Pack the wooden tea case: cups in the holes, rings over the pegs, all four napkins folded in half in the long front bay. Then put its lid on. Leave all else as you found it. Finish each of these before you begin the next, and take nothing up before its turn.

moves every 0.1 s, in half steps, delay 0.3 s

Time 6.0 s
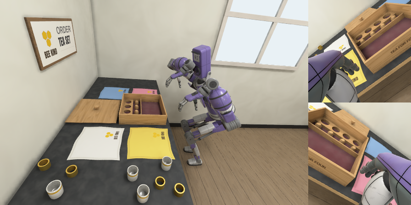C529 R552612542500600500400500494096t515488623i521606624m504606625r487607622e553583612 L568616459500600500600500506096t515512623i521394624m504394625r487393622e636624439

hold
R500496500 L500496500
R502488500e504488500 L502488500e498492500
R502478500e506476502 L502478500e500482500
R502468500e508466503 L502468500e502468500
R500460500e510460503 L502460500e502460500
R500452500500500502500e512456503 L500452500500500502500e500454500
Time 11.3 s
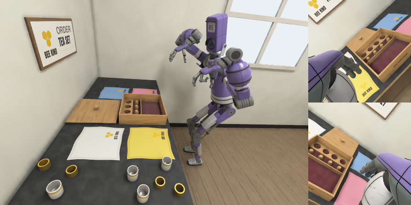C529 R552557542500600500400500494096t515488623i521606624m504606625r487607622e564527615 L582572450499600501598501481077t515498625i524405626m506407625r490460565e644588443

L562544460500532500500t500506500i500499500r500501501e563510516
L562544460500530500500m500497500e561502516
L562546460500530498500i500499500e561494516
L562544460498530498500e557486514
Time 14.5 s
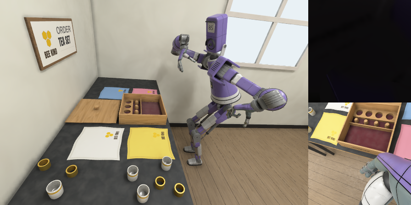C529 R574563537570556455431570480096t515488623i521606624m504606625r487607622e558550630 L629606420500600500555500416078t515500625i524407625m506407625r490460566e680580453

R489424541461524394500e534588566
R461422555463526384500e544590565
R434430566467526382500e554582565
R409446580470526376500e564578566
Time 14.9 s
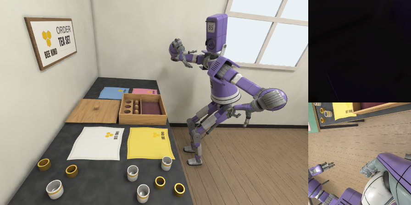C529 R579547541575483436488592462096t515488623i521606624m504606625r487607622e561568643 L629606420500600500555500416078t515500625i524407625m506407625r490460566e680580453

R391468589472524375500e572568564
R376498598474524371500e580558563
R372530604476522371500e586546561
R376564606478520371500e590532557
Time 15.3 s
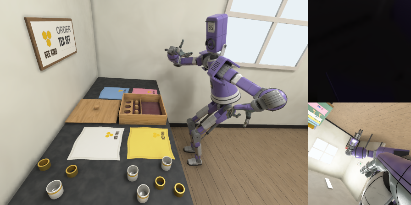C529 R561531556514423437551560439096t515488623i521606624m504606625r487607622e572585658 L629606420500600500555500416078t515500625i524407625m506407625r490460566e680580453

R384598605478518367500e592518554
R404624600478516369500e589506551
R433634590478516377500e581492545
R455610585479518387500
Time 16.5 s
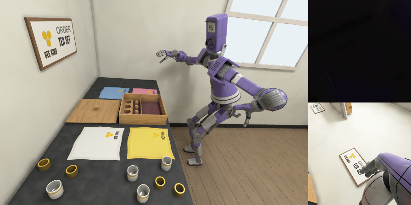C529 R518573611425560474470433432096t515488623i521606624m504606625r487607622e613585686 L630606420500600500555500416078t515500625i524407625m506407625r490460566e680580453

R566528526519494453500e513464509
R570522524517490455500e512464507
R569514520516488461500e514466507
R567508516514488465500e508468503
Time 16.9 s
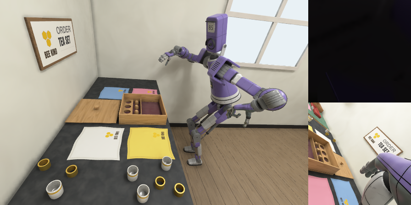C529 R532583619455588485447460425096t515488623i521606624m504606625r487607622e618577689 L630606420500600500555500416078t515500625i524407625m506407625r490460566e680580453

R561504514512488469500e504474502
R553500513510488473500e504474502
R545500509509490479500e506474502
R537498508507492484500e506478502
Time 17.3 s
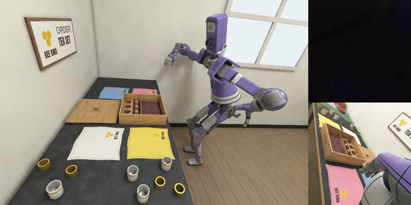C529 R549586624486599494447487416096t515488623i521606624m504606625r487607622e620570691 L630606420500600500555500416078t515500625i524407625m506407625r490460566e680580453

R526498506505494488500
R514498505504496494500
R506500502
R502500500500500498500
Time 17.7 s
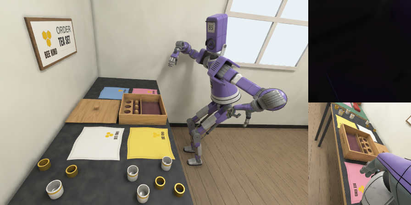C529 R557586626498600499451498413096t515488623i521606624m504606625r487607622e621566691 L630606420500600500555500416078t515500625i524407625m506407625r490460566e680580453

hold
hold
hold
B500501499
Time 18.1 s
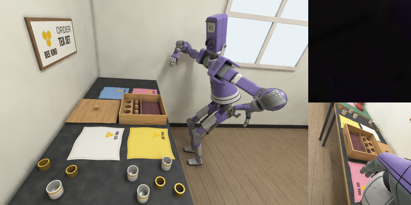C529 R559586626500600500452500412096t515488623i521606624m504606625r487607622e622566691 L629606420500600500555500416078t515500625i524407625m506407625r490460566e680580453

B502503498
B503506496
B505510493
B507513490
B508516489
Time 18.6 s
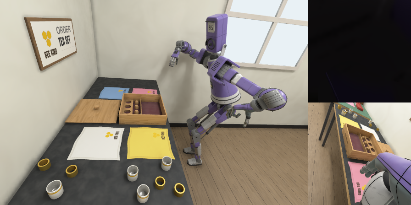C529 R559586626500600500452500413096t515488623i521606624m504606625r487607622e622565691 L629606419500600500555500416078t515500625i524407625m506407625r490460566e679580452

B509519487
B511521485
B513524482
B514526481
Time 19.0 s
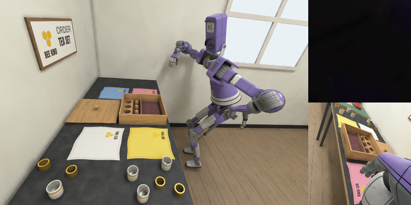C529 R558586622500600500448500414096t515488623i521606624m504606625r487607622e623565684 L620606413500600500551500414078t515500625i524407625m506407625r490460566e672580443

B515529479
B516531478
B517532477
B518533476
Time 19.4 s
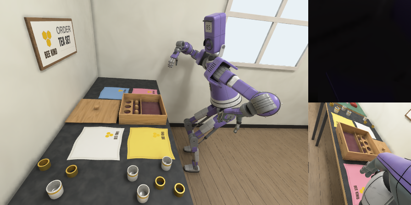C529 R556586617500600500444500417096t515488623i521606624m504606625r487607622e624565677 L608606405500600500547500412078t515500625i524407625m506407625r490460566e663580435

B519535474
B520537473
B521538472
B521538472
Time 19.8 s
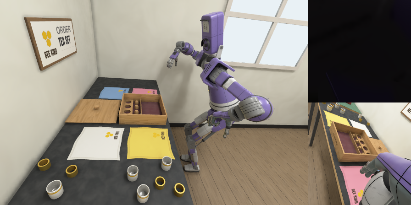C529 R553586609500600500438500421096t515488623i521606624m504606625r487607622e625565664 L589606394500600500541500409078t515500625i524407625m506407625r490460566e646580420

B520538473
B520538473
B520538472
B520537472
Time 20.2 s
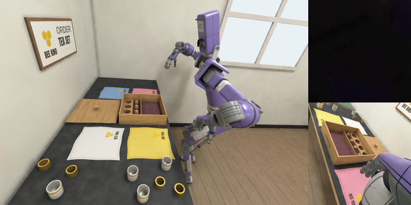C529 R548586599500600500431500428096t515488623i521606624m504606625r487607622e625565646 L563606382500600500532500405078t515500625i524407625m506407625r490460566e620580400

B520538472
B519536474
B519536474
B518534476
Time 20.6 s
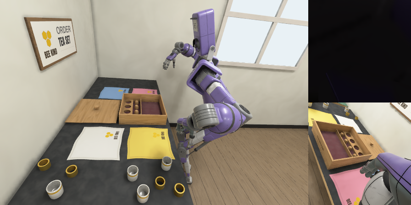C529 R543586591500600500425500434096t515488623i521606624m504606625r487607622e624565631 L540606373500600500524500403078t515500625i524407625m506407625r490460566e598580387

B517532477
B516530478
B515528480
B514526481
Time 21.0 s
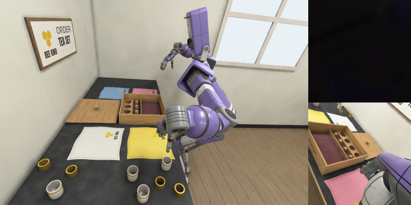C529 R538586585500600500421500439096t515488623i521606624m504606625r487607622e622565621 L520606367500600500517500401078t515500625i524407625m506407625r490460566e582580378

B513523483
B511521485
B509519487
B508516489
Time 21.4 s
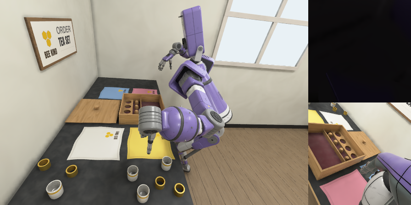C529 R533586579500600500417500444096t515488623i521606624m504606625r487607622e618565608 L500606363500600500510500401078t515500625i524407625m506407625r490460566e560580369

B506512491
B505509493
B503506495
B502503497
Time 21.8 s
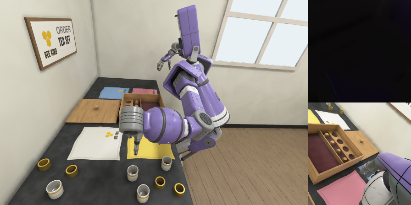C529 R530586576500600500415500447096t515488623i521606624m504606625r487607622e617565602 L490606361500600500507500400078t515500625i524407625m506407625r490460566e550580365

hold
hold
hold
hold
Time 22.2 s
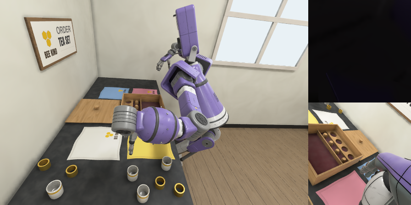C529 R529586575500600500414500448096t515488623i521606624m504606625r487607622e616565600 L487606361500600500506500400078t515500625i524407625m506407625r490460566e548580364

hold
L500504500500496500500
L500508498500490500500e514492499
L500514498500484500500e522488499
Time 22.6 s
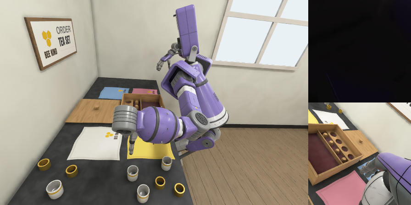C529 R530586575500600500415500448096t515488623i521606624m504606625r487607622e616565600 L488606361500600500506500400078t515500625i524407625m506407625r490460566e548580364

L502518496500480500500e528482498
L502520496500476500500e532484500
L502520496500474500500e528496502
L502522496500474502500e526508504
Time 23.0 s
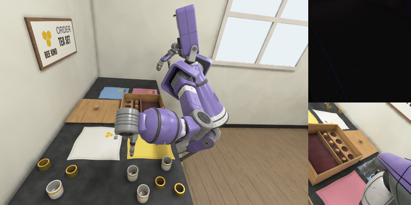C529 R530586575500600500415500448096t515488623i521606624m504606625r487607622e616565600 L488609361500600500517500401078t515500625i524407625m506407625r490460566e552577364

L502524496500474502500
L502524496500472500500
L502522496500472500500
L500522496500474500500e521522509
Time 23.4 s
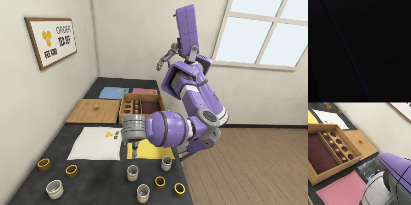C529 R530586575500600500415500448096t515488623i521606624m504606625r487607622e616565600 L488613360500600500534500406078t515500625i524407625m506407625r490460566e556577365

L502522496500474500500e521526511
L502522494500472502500e523522511
L502522496500472502500
L502524496500474500500
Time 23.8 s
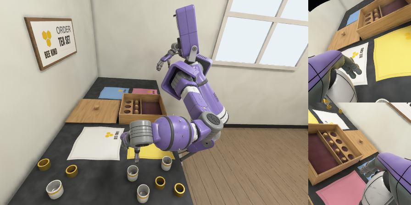C529 R530586575500600500415500448096t515488623i521606624m504606625r487607622e616565600 L488618359501600500552500415078t515500625i524407625m506407625r490460566e562581367

L500522496500474500500
L500522496500472500500
L502524496500472500500
L502524496500474500500
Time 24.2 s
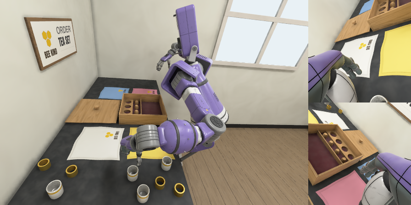C529 R530586575500600500415500448096t515488623i521606624m504606625r487607622e616565600 L488623358500600500569500427078t515500625i524407625m506407625r490460566e567585369

L502522494500474500500
L500520496498476502500
L502520498498478502500
L502516498500480500500
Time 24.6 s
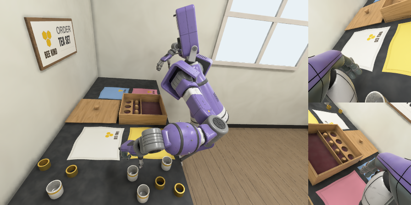C529 R530586575500600500415500448096t515488623i521606624m504606625r487607622e616565600 L489628357501600500583500443078t515500625i524407625m506407625r490460566e571588372

L500514496500482500500
L500512496500488500500
L500506500500492500500
L500502500
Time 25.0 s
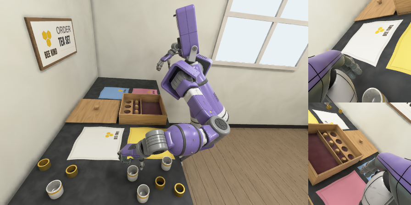C529 R530586575500600500415500448096t515488623i521606624m504606625r487607622e616565600 L489632356500600500591500458078t515500625i524407625m506407625r490460566e575590374

hold
hold
L502506500t500499500i500503500m500503500
L504512500t500496500i500505500m500505500
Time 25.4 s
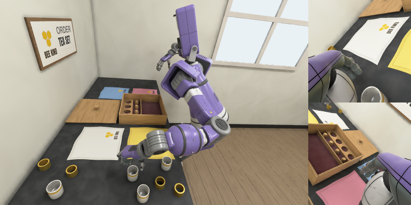C529 R530586575500600500415500448096t515488623i521606624m504606625r487607622e616565600 L489634356500600500593500463078t515500625i524407625m506407625r490460566e576591375

L506518500
L506522500t500496500
L504526500t500498500i500502500m500502500
L502526500t500492500i500505500m500505499r500499498
L500522500t500499500i500501500m500501500r500499500
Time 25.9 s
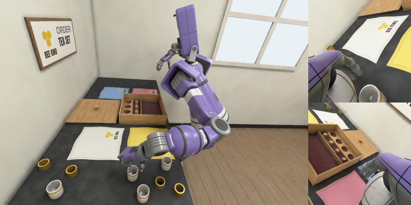C529 R530586575500600500415500448096t515488623i521606624m504606625r487607622e616565600 L490636356500600500593500463071t515497625i524411625m506411625r490460566e577592375

L500518500i500499500m500498500
L500514500r500500501
L500510500
L500506500r500501500
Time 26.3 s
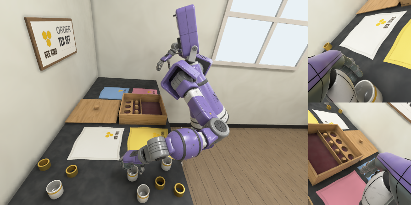C529 R530586575500600500415500448096t515488623i521606624m504606625r487607622e616565600 L490641356500600500593500463062t515492625i524415625m506415625r490459565e577594377

hold
hold
hold
Lt500496500i500505500m500505500
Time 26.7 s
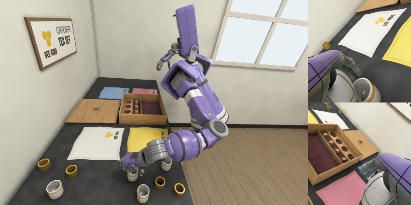C529 R530586575500600500415500448096t515488623i521606624m504606625r487607622e616565600 L490644356500600500593500463067t515494625i524412625m506412625r490459566e577595377

hold
Li500505500m500505500
Lt500497500i500505500m500505500
Lt500496500i500505500m500505500
Li500505500m500505500
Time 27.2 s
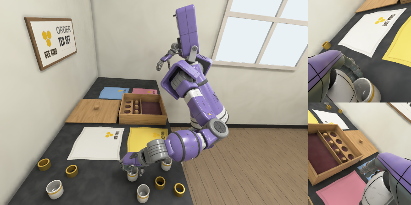C529 R530586575500600500415500448096t515488623i521606624m504606625r487607622e616565600 L490644356500600500593500463060t515491625i524417625m506416625r490460566e577595377

Lt500496500i500505500m500505500
Lt500496500i500505500m500505500
Lt500496500i500505500m500505500
Lt500496500i500499500m500505500
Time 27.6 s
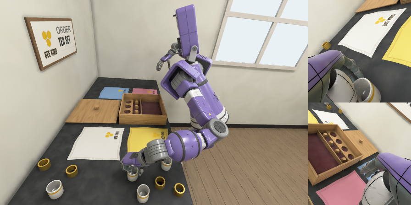C529 R530586575500600500415500448096t515488623i521606624m504606625r487607622e616565600 L490644356500600500593500463050t515487625i524422625m506422625r490460566e577595377

Lt500494499i500502499m500502499
Lt500487498i499505499m500504498r500500497
Lt501482497i499509499m500507498
Lm500508498r500500497
